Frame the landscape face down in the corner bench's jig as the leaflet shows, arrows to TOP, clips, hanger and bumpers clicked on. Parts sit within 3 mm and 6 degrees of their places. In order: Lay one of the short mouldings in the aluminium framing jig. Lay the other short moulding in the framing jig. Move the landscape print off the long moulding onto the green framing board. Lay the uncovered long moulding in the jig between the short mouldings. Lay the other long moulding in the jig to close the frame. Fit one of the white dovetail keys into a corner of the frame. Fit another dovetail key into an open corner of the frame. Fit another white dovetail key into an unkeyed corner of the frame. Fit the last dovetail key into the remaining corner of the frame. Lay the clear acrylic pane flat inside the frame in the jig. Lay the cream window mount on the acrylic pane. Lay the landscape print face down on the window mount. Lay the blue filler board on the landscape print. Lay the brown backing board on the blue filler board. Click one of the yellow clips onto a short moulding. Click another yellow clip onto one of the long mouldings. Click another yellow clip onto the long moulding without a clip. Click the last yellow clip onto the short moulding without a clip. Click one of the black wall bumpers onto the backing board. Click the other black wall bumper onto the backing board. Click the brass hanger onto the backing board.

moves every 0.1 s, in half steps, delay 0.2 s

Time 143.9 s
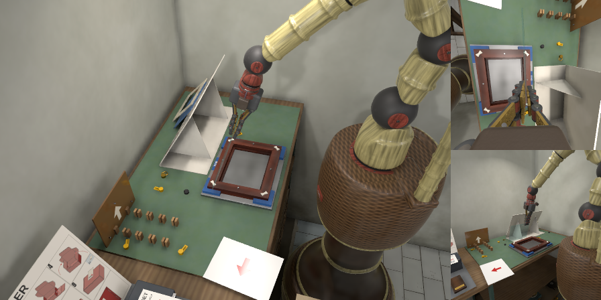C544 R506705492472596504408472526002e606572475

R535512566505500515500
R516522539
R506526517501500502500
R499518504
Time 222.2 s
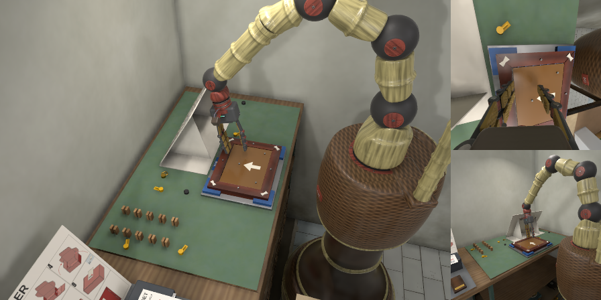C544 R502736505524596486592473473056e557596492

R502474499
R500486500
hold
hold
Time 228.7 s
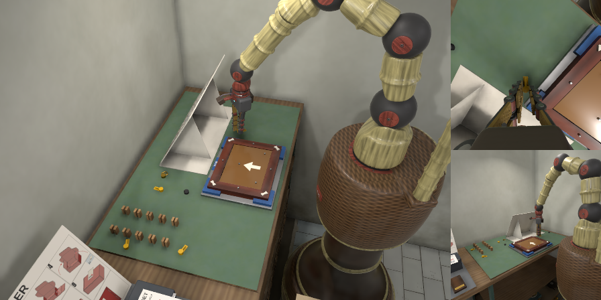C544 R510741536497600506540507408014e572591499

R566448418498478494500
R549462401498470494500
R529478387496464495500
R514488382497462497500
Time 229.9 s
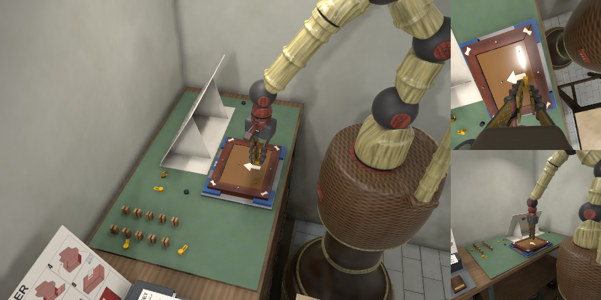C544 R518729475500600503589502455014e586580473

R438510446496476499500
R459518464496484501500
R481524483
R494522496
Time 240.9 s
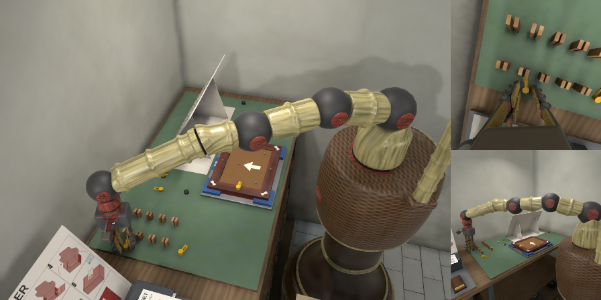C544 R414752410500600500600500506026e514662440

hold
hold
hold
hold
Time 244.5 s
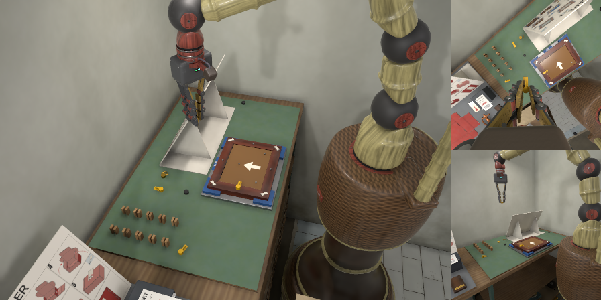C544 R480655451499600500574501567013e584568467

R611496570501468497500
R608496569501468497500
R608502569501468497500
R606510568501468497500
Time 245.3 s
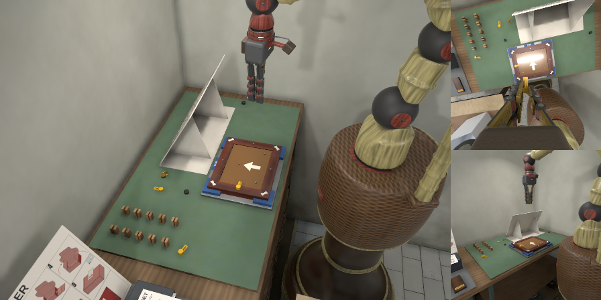C544 R522661477499600499539501592013e623563472

R528618519502490499500
R515622512502494499500
R512622509
R511624507500498500500e431510508
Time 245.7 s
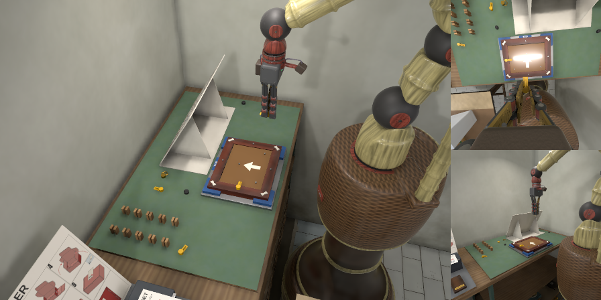C544 R529685481500600500531500595013e620565472

R512622509e424514508
R512622509501496502500e416520509
R511620507e414528510
R510614505e410530511
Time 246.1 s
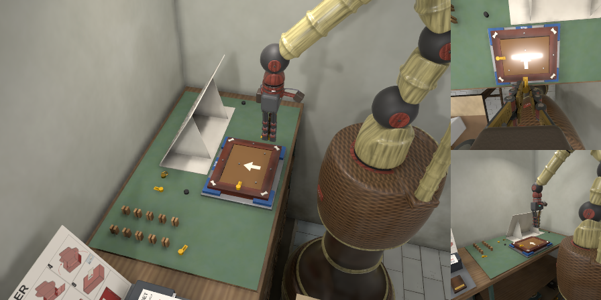C544 R531710483501600500530500596013e605568474

R508596505499498503500
R506574504
R503550503
R503534501
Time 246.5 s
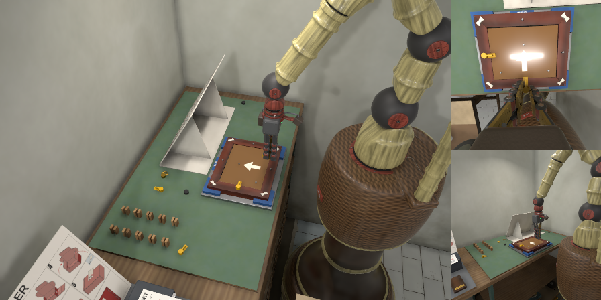C544 R532730484500600500528500596013e589574476

R501516502
hold
hold
hold
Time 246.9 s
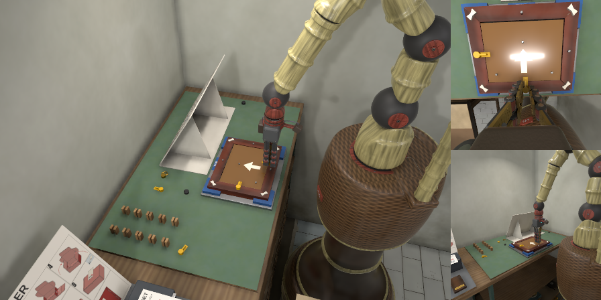C544 R532735484500600500528500596013e585576477

hold
hold
R497498499
R495498498
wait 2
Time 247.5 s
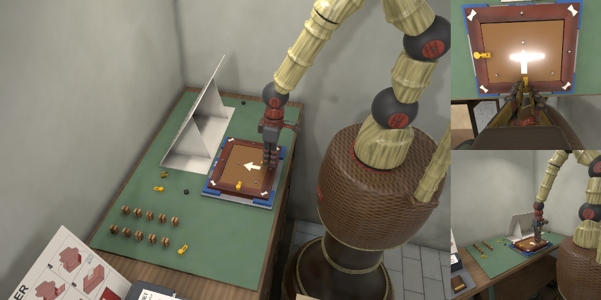C544 R532735483500600500528500596013e585576477

hold
hold
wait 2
R508506499502498499500
R516514496502496499500
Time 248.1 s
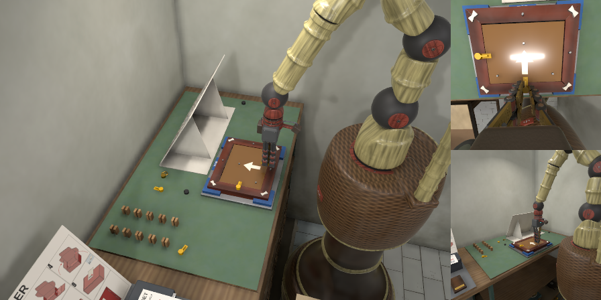C544 R531735483500600500528500596013e584576477

R515520495
R509516497
R504510501
R503506501
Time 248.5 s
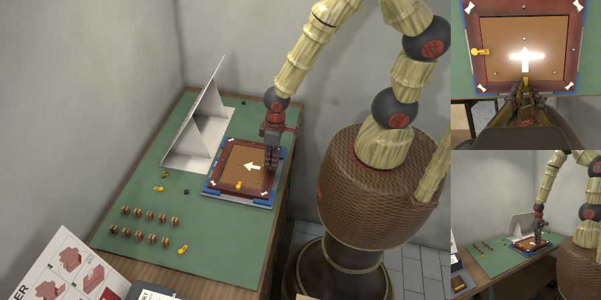C544 R534739482500600501526499596013e582577476

R503504501
R503506501
R501504502
R501504502
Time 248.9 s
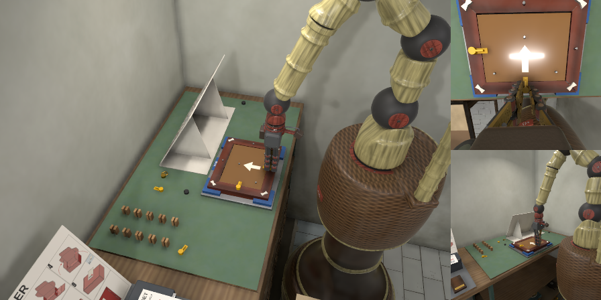C544 R534741482500600501526499596013e581578477

hold
R503500501
hold
hold
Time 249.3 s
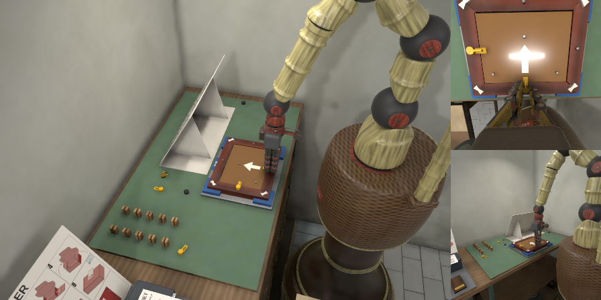C544 R534742483500600501526499596013e580579477

R504504501
R504512501
R506516500
R506520500
R508522499
R508526499
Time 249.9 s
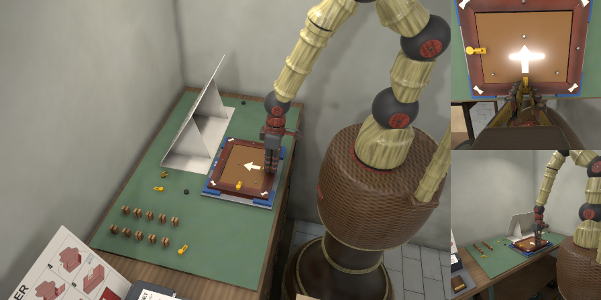C544 R533742483499600501526499596013e579579477

hold
hold
hold
R506512500
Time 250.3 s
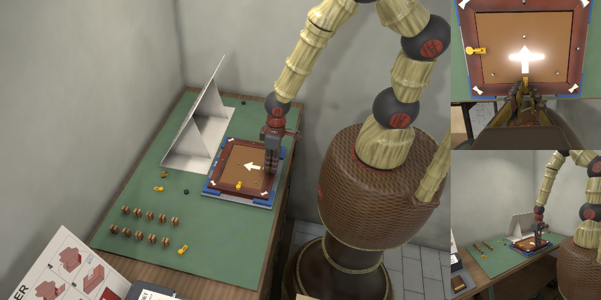C544 R533742483499600501526499597013e579579477

R504500501499500498510
R503498501
hold
hold
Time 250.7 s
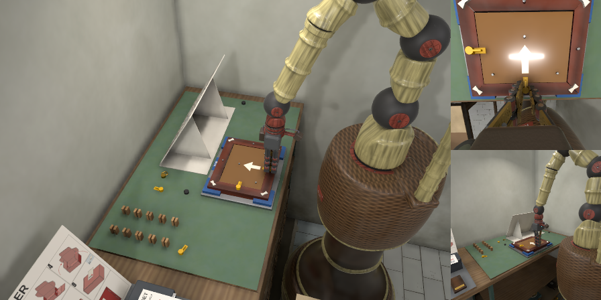C544 R533742483500600501526499597013e579579477

hold
hold
hold
hold
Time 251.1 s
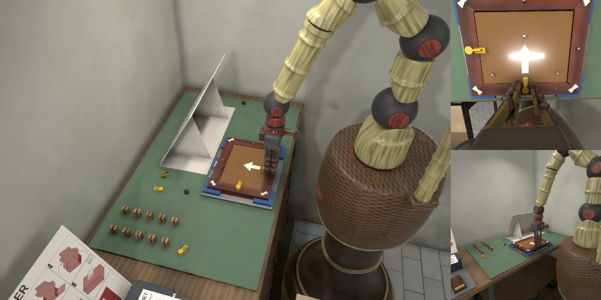C544 R533742483500600501526499597023e579579477

R499476496500498500505
R492458490500496500500
R469454469500486500500
R450468446499474498500
R428474426500464500500
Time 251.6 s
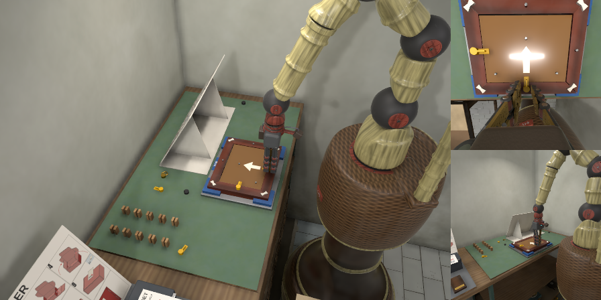C544 R532738481500600501524499597024e583577475

R421478418498462501500
R420478414498460501500
R420482414498460501500
R418486415498458501500
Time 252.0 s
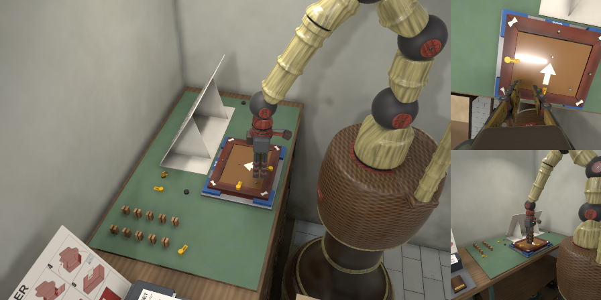C544 R518733467500600501500499600028e577578469

R418490415498458501500
R418494415498458501500
R418496415498460501500
R420500414498460501500
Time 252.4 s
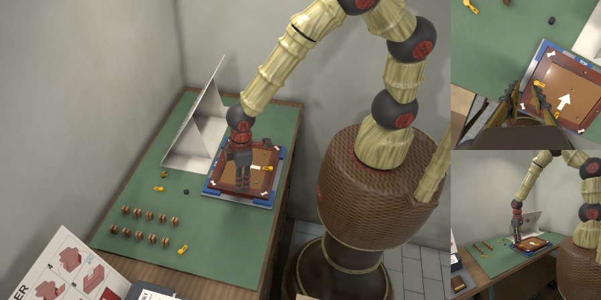C544 R501731449501600502472499596029e567582461

R418502415496460501500
R419508417496460501500
R419514419499460503500
R421522418499460503500
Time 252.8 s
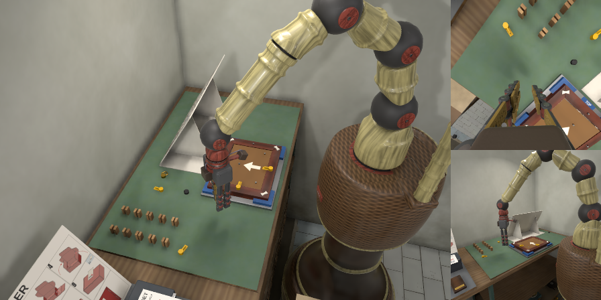C544 R484732432501600501446500584029e555590452

R421526418499460503500
R425528423498462501500
R432530429498466501500
R447532449499474503500
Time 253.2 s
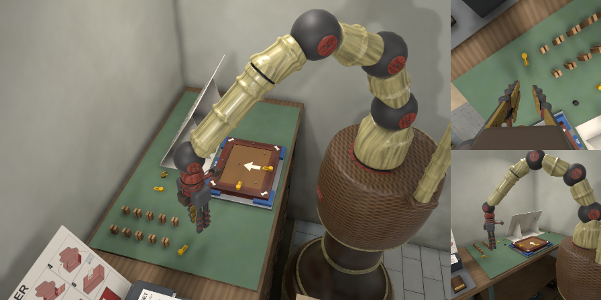C544 R468737415501600501425500566028e544603442

R467534467499482503500
R487530488
R497524499
R501512504
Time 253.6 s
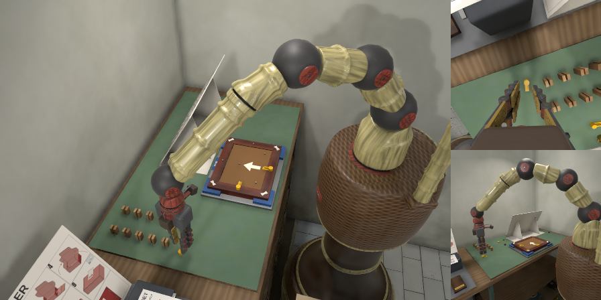C544 R458744404501600501415500553028e537613437

hold
hold
hold
hold
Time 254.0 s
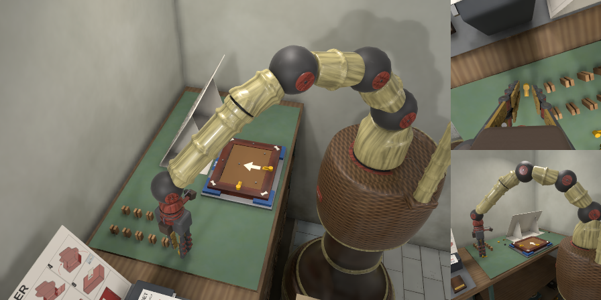C544 R458747404500600501415500553028e536614437

hold
hold
R504496505
hold
hold
R501496502
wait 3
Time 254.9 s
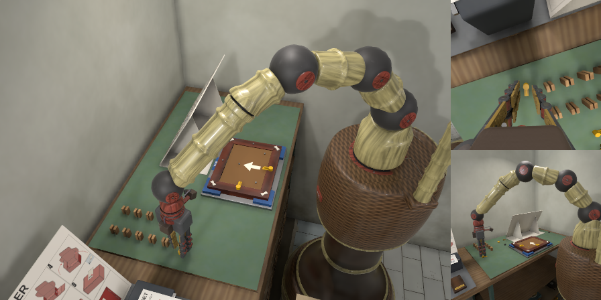C544 R458747405500600501415500553028e536614437

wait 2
R503506501498500501500
R501518504
R501524504
R501518502
R503508501
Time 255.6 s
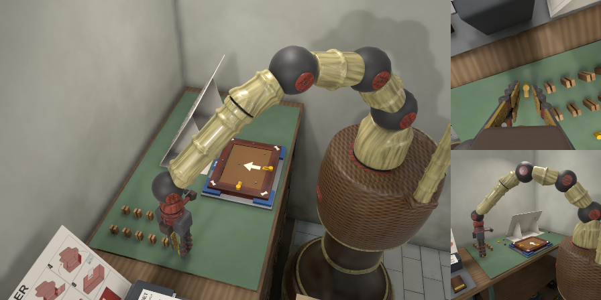C544 R458749405500600500415500553028e535615437

hold
hold
R503496503500502500472
hold
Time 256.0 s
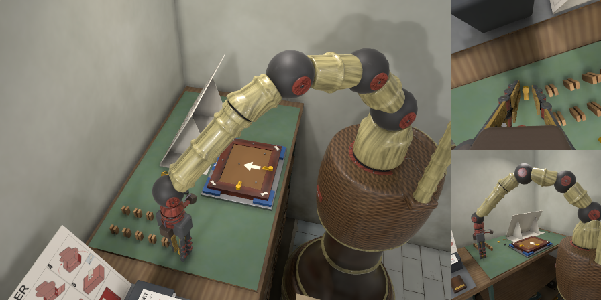C544 R458751405500600500415500553028e535616437

hold
hold
hold
hold
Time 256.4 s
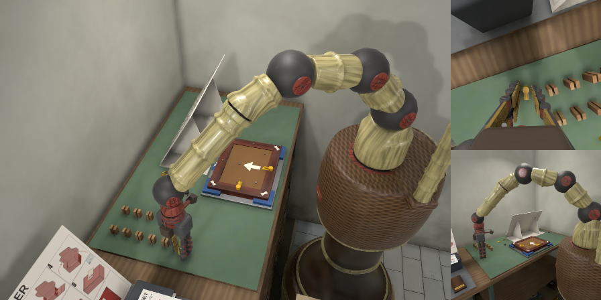C544 R458752405500600500416500554019e535616437

hold
hold
hold
hold
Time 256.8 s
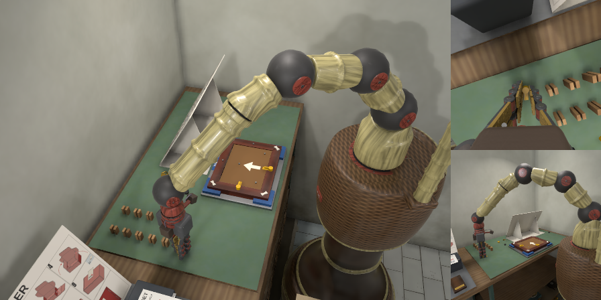C544 R458752405500600500416500554014e535616437

R506478511498502501500
R511460524498508501500
R522446549500520500500
R536448576502530499500
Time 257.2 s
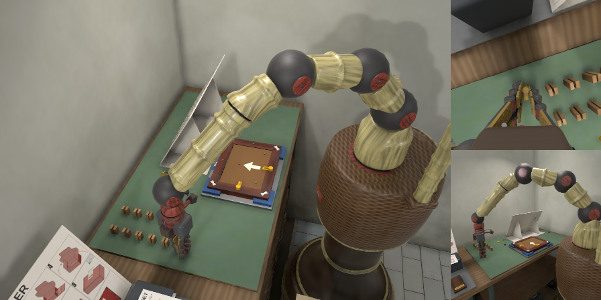C544 R458750406500600500416500555013e537613438

R541450594500538500500
R541450602499540498500
R545458605499542498500
R545466607501544497500
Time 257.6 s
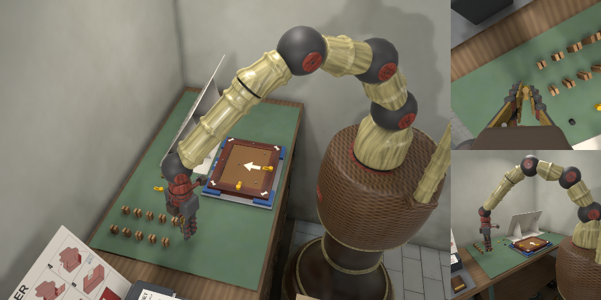C544 R464740421499600499430500571013e544601448

R548478608502546499500
R547486611502546499500
R549492612502544499500
R547494613501544497500
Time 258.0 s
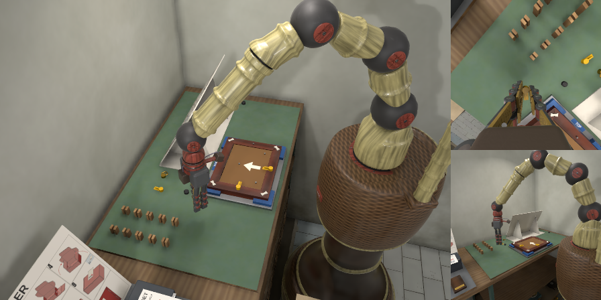C544 R473734442499600499455500589013e551592459

R547498613501546497500
R547498611502546499500
R549498610502546499500
R549496610502544499500
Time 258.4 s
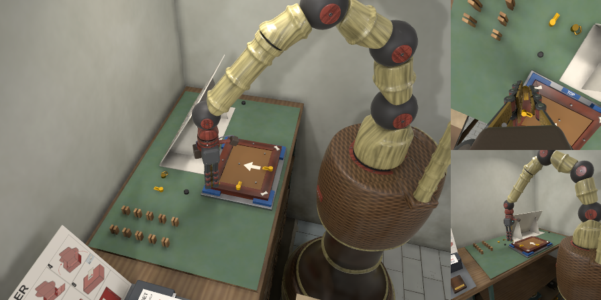C544 R483734464500600499485501599013e557588470

R544496608500544500500
R541500600502540499500
R533510578502532499500
R522520549502520499500
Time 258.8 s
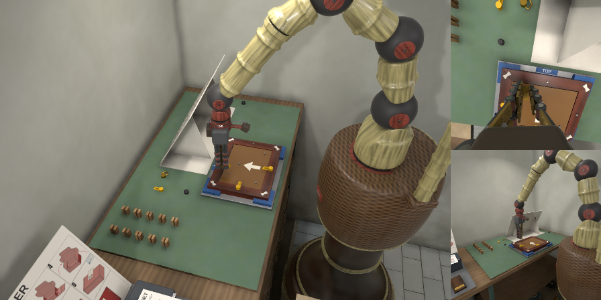C544 R492733485499600499515501599013e562585479

R511524524502510499500
R505522507
R502512499
hold
